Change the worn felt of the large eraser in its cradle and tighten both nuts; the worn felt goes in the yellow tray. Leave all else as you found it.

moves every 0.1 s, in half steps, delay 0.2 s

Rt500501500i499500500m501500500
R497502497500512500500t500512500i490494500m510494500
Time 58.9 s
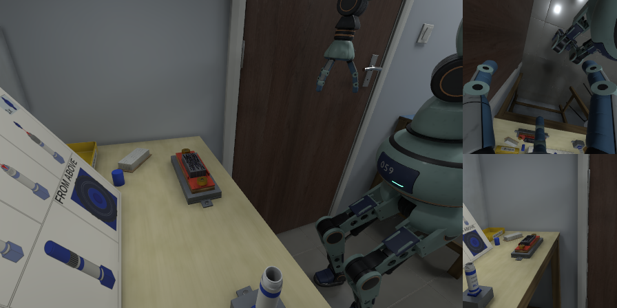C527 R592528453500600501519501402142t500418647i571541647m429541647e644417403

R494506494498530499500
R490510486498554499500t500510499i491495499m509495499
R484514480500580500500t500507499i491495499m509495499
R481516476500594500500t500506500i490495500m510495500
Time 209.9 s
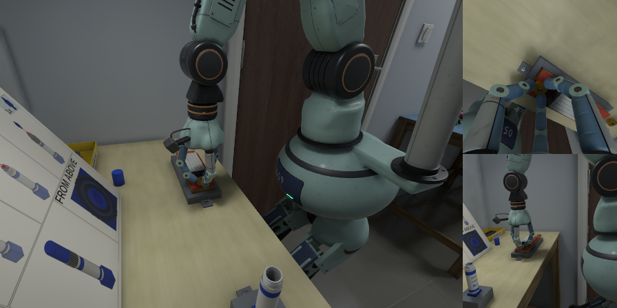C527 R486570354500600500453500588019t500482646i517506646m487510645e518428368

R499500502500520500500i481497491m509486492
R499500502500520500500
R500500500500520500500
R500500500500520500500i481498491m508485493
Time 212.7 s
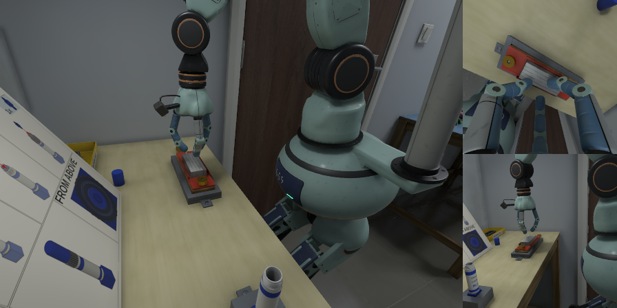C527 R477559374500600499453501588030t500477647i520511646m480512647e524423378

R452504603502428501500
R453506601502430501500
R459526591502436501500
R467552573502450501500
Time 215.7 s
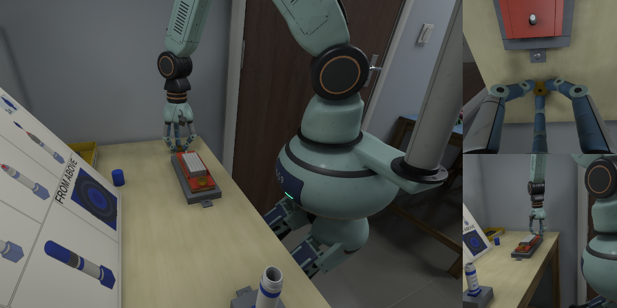C527 R460577413500600500401500515020t500482646i516509646m484509646e500440394

R507434484500438500500
R510458478500416500500t500507497i491495496m508495496
R511480476500404500500t500508496i490494495m509495495
R511492476500404500500m510494495
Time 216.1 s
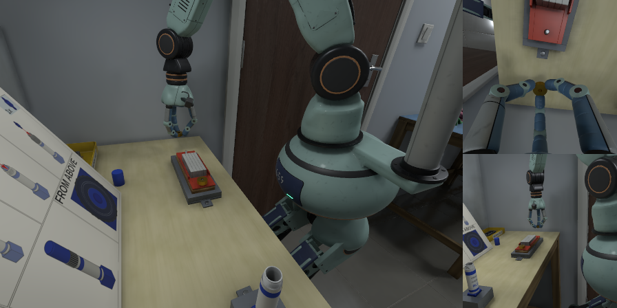C527 R461565411500600500400500496020t500483646i516509646m484509646e509432391

R511498476500404500500
R511500476498406499500i490493495
R511500476498402499500
R511500476500404500500
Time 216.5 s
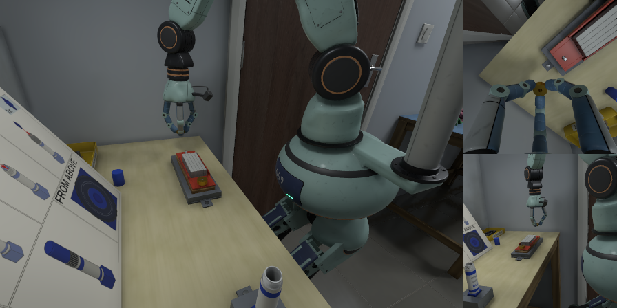C527 R464561406500600500433500425019t500483646i515509646m485509646e513429388

R511500476499402502500
R512500477500404500500
R512500477500404500500
R511500476499404502500
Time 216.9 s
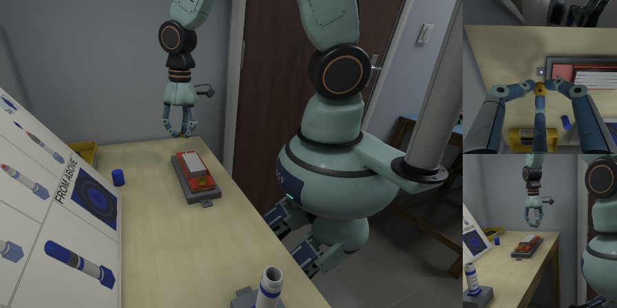C527 R466561401500600500491500400019t500483646i516509646m485509646e515428386

R511500476497404501500
R511500476498408499500
R508500482500426500500
R506500487500448500500
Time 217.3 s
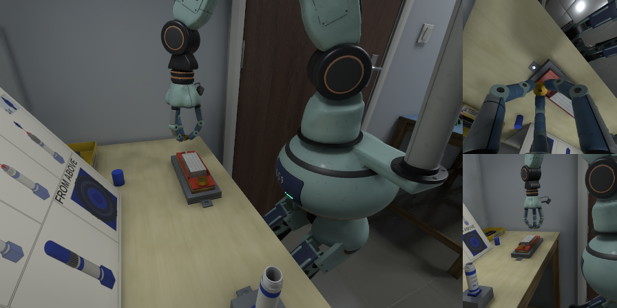C527 R468561395500600500567500426019t500483646i516509646m485509646e516427384

R503500493500474500500
hold
Rt500505498i493496497m506497498
hold
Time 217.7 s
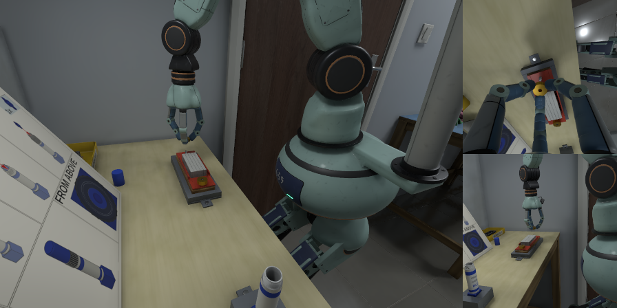C527 R470561392500600500591500459019t500483646i516509646m485509646e517427383

R500498500500500500500
hold
hold
hold
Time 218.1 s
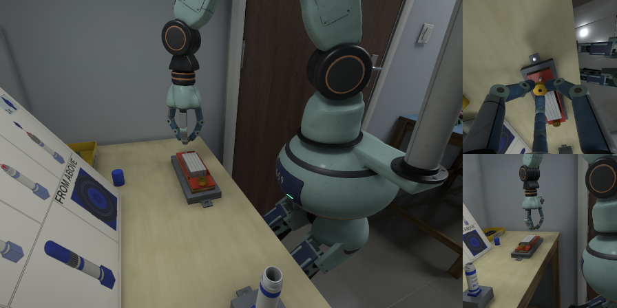C527 R470561392500600500591500459020t500483646i516509646m484510646e517427383

R501518498500502500500
R501534498500506500500
R501534498
R499524497
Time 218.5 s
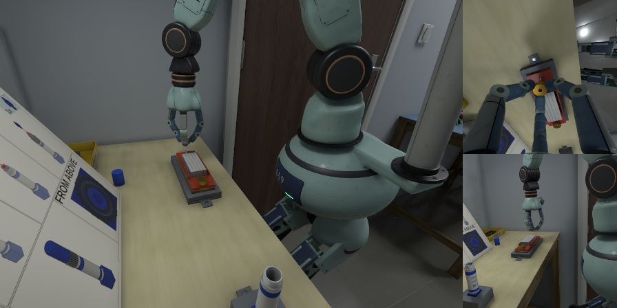C527 R470562392500600500591500459020t500483646i516509646m484510646e516427383

R501520498
R500516500500508500500
R500510500500538500500
R500504500500574500500
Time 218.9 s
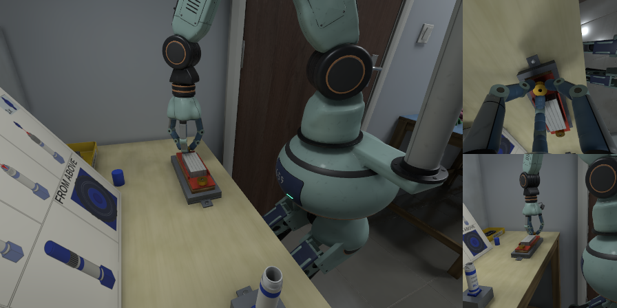C527 R470569391500600500590500457020t500483646i516509646m484510646e511430383

R500502500500598500500t500506497i491496495m507495496
R500502500500608500500t500507497i489495495m508494496
R500502500501614498500t500508497m509493495
R500500500501616498500
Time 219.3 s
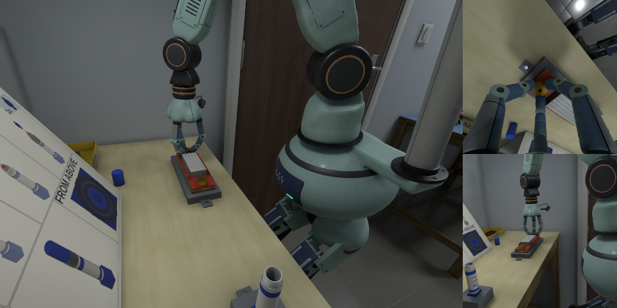C527 R470570391500600500560500420020t500483646i516509646m485510646e510431384

R500500500500614500500i489495495
R500502500500614500500
R498502499501614498500
R498502499501614498500
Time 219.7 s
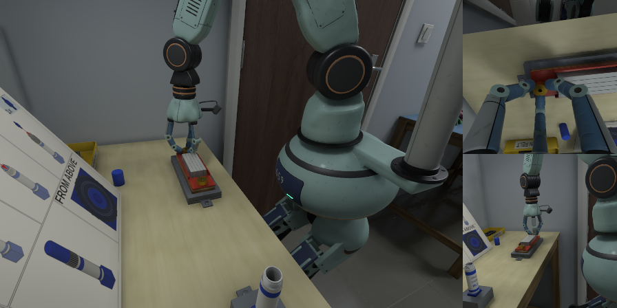C527 R470570392500600500467500405019t500483646i516508646m485510646e510431383

R500504500502616501500i487500495m507492495
R500504500502616501500
R500502500500616500500
R498500499500616500500
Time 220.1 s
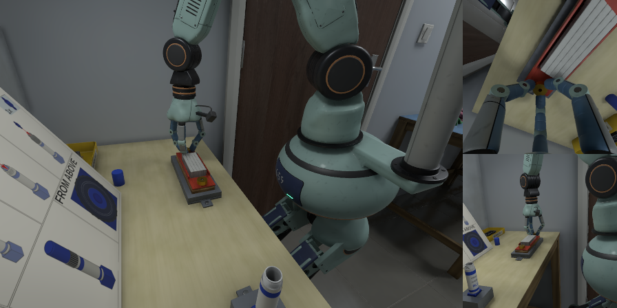C527 R470570392500600500412500453019t500483647i516507646m486510646e510431383

R498500499501612498500
R499502502501614498500
R499502502502614501500i490495495
R500500500502616501500
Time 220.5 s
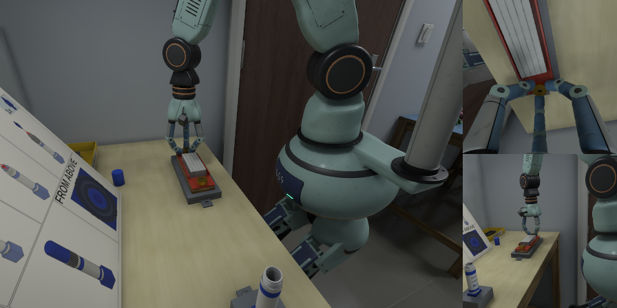C527 R470570391500600500411500546019t500483646i515510646m484509646e510431383

R500500500500616500500
R500502500500614500500
R500500500500616500500i490495495m510495496
R500500500500616500500
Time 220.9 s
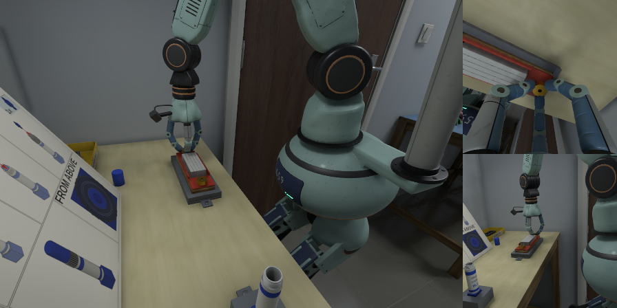C527 R470570391500600500477500597019t500483646i515509646m484509645e510431383

R500502500500616500500
R500502500501614498500
R500500500501612498500
R500500500500612500500
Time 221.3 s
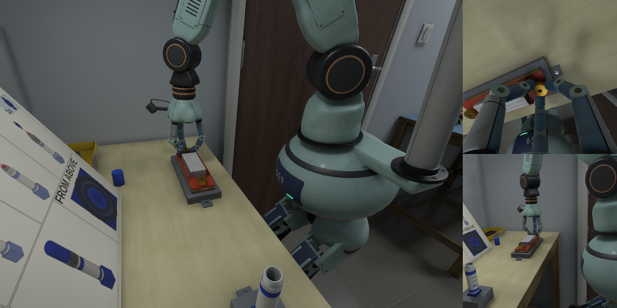C527 R470570391500600500559500581019t500483646i515509646m484509646e510431383

R502502501500602500500
R500502500500586500500
R500502500501548498500m507492495
R500502500503518499500t500509496i488497495m505490496
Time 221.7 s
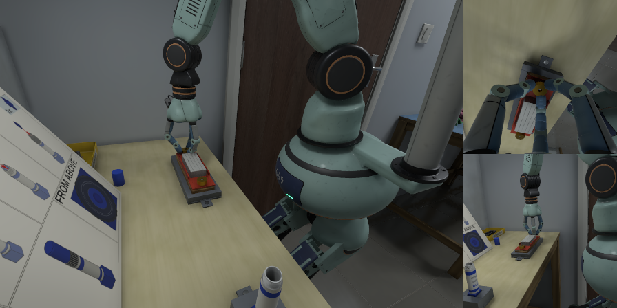C527 R470570391500600499599500515019t500483647i516508646m487511646e510431384

R500502500502504501500
Rm504488496
hold
Rt500507497i491498496m503491497
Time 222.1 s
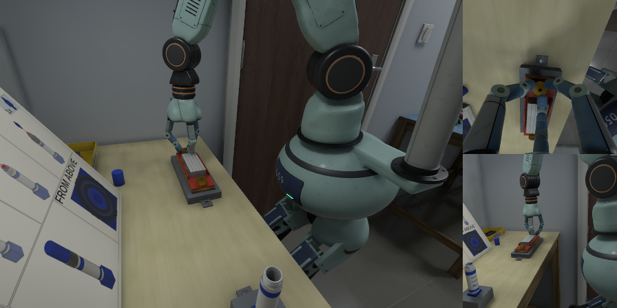C527 R470570391500600499600500500019t500483647i516508646m487512645e510431383

R500502500502498501500t500502499i497499499m501497499
R500502500502494501500t500499500i501500500m499501500
R500498500502478501500t500497500i502501500m498502500
R500494500500458500500t500498500
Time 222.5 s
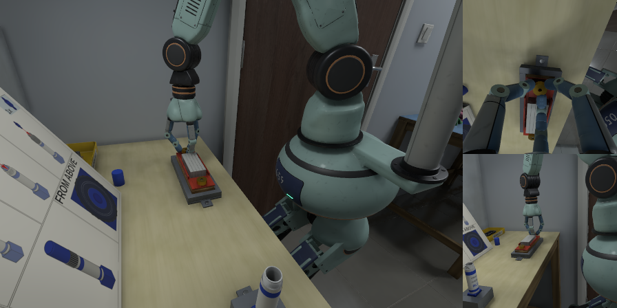C527 R470570391500600500600500502020t500482647i517508646m487512646e510431384

R500492500500428500500
R500492500499404502500
R500496500499394502500t500499500m500499500
R500498500500390500500i500501500m498498500
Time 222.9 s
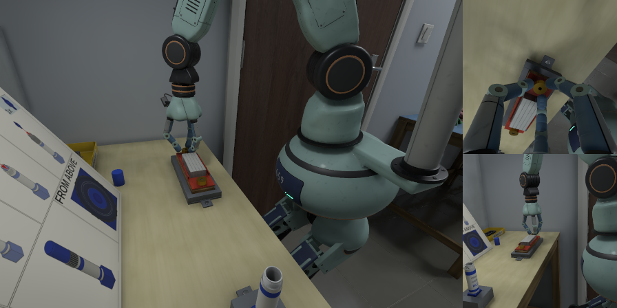C527 R470568391500600500591500541024t500480647i518509646m485513646e511430383

R500500500500390500500m498498501
R500500500499392502500m498499501
R500500500499392502500m498499501
R500500500500390500500i501501500
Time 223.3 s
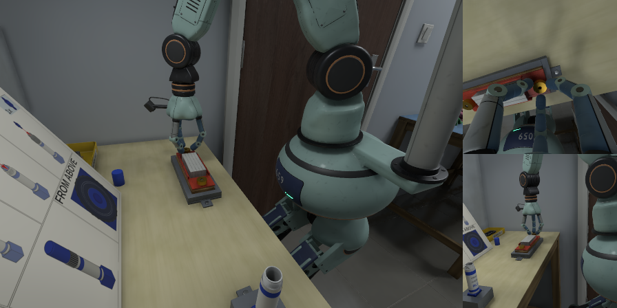C527 R470568391500600500541500591025t500479647i518510646m484512646e512430383

R500500500500392500500
R500500500500390500500
R500500500500392500500
R500500500499392502500
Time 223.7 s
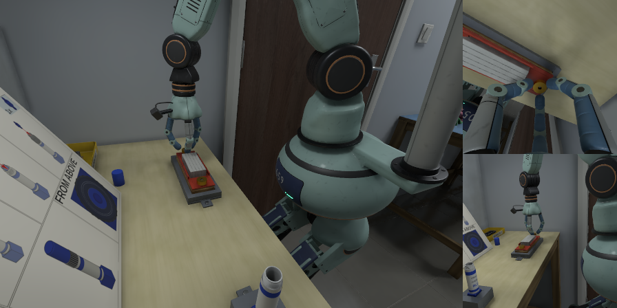C527 R470568391500600500451500587027t500479647i519511646m482511647e512430383

R500500500497390501500
R500500500500392500500
R500500500500392500500
R500500500500390500500
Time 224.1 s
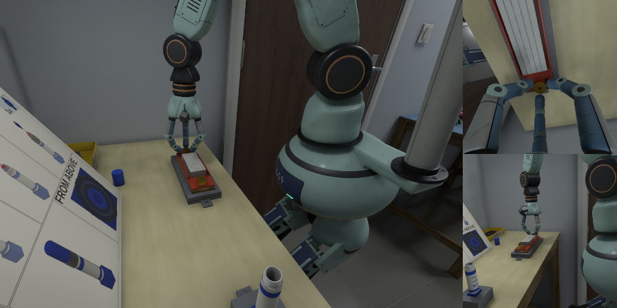C527 R470568391500600500403500524027t500479647i519511646m482511647e512430383

R500500500500392500500
R500500500500390500500
R500500500500390500500
R500500500500392500500
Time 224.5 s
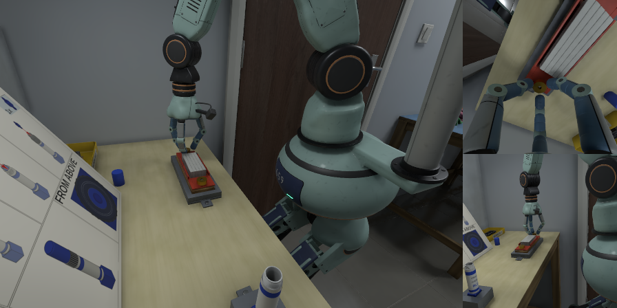C527 R470568391500600500411500454027t500479647i519511646m482511647e512430383

R500500500500390500500
R500500500499392502500
R500500500499392502500
R500500500500392500500
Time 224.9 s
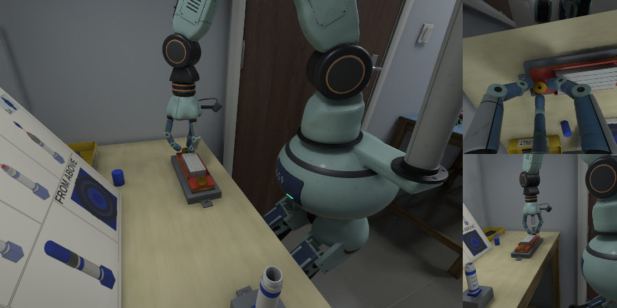C527 R470568391500600500485500401027t500479647i519511646m482511647e512430383

R500506500500390500500
R500510500500398500500
R500508500500438500500
R500504500500476500500
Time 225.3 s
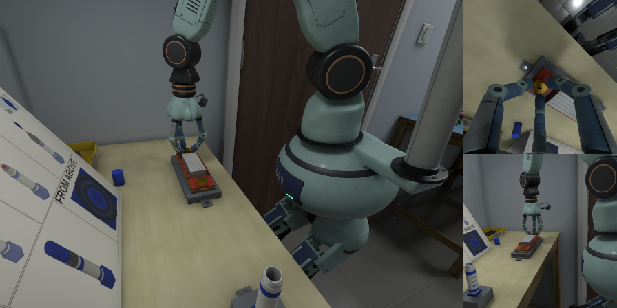C527 R470569391500600500560500420027t500479647i519511646m482511647e511430383

hold
hold
R500500500500502500500t500505500i496498501m505497500
R500500500500506500500
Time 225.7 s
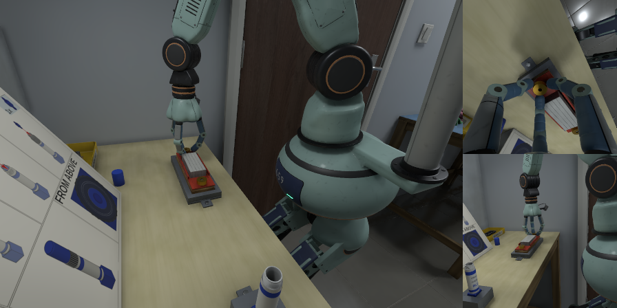C527 R470569391500600500575500434027t500479647i519511646m482511647e510431383

R500500500500516500500t500505500i496498500
R500500500500530500500t500502498i497498498m503498498
R500500500500562500500t500506497i493496496m507495496
R500500500500596500500t500509496i489495494m511493494
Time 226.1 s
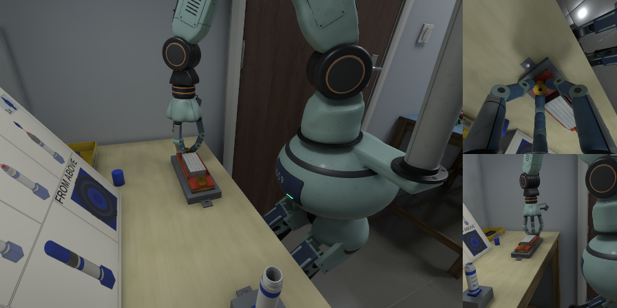C527 R470569391500600500569500427022t500482648i517509647m484510648e510431383

R500500500500612500500
R500500500500612500500t500509496i488495495m511492494
R500498500501612498500m510492494
R500498500501614498500
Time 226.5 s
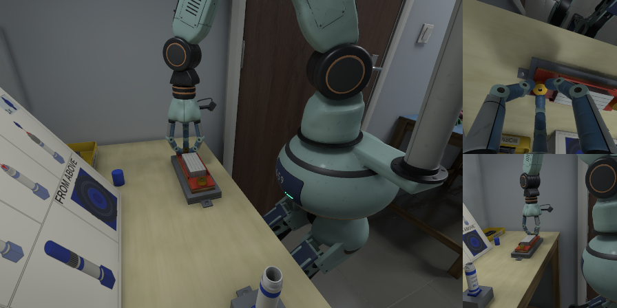C527 R470570391500600500516500401020t500482647i516508646m485509647e510431383

R500500500500614500500
R500500500500612500500t500507497i490499496m508492495
R500500500501614498500t500508496i488500495m509491494
R500500500503614499500t500508497i489500496m507491495
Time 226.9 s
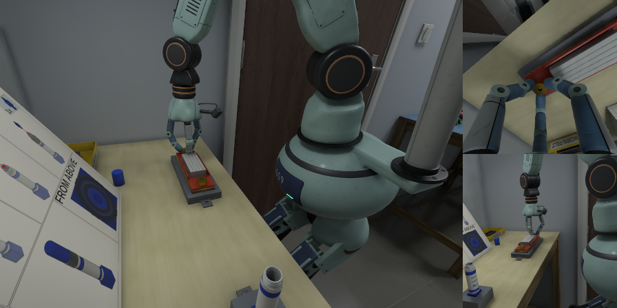C527 R470569392500600500428500430019t500483647i517506646m486510647e511431383

R500500500502612501500i489497495m509491495
R500500500500612500500t500509496i489495494m510492494
R500500500500614500500i489495495m511492494
R500500500500612500500
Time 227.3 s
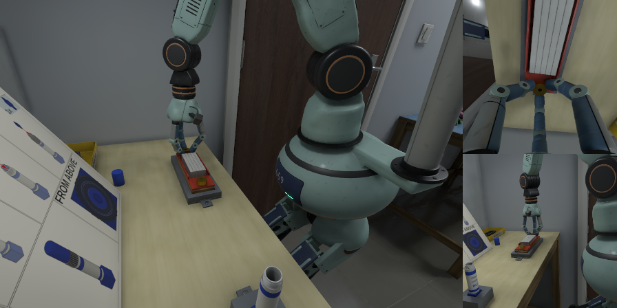C527 R470570391500600500400500508019t500483647i515509646m484508647e510431383

R500498500500612500500
R500498500500614500500
R500500500501614498500
R500500500501614498500
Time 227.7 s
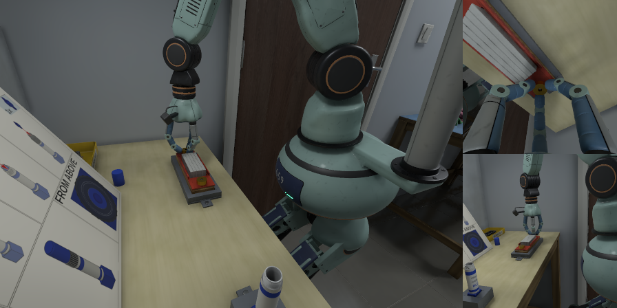C527 R470570391500600500440500580019t500483647i516509646m485508647e510431383

R500500500500612500500
R500500500502614501500
R500498500500614500500
R500498500500614500500
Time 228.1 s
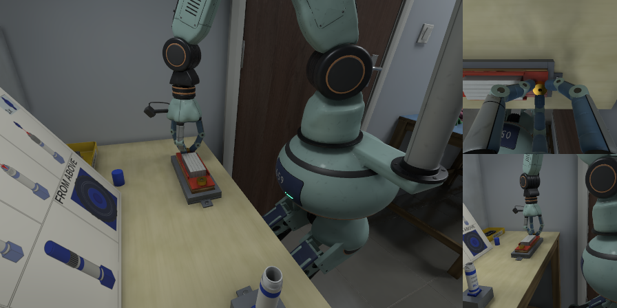C527 R470570391500600500521500598019t500483647i515509646m485508647e510431383

R500500500501614498500
R500500500501606498500
R500500500500566500500
R500500500500524500500
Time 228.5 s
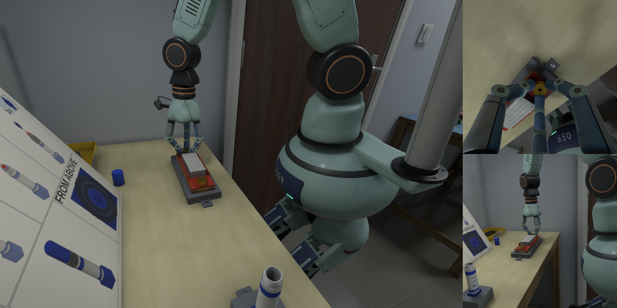C527 R470570391500600500582500557019t500483647i515509646m485508647e510431383

hold
hold
R500498500t500507497i492496496m508493496
R500498500502494501500t500502499i497499499m503498499
R500496500500478500500t500499500i501501500m499501500
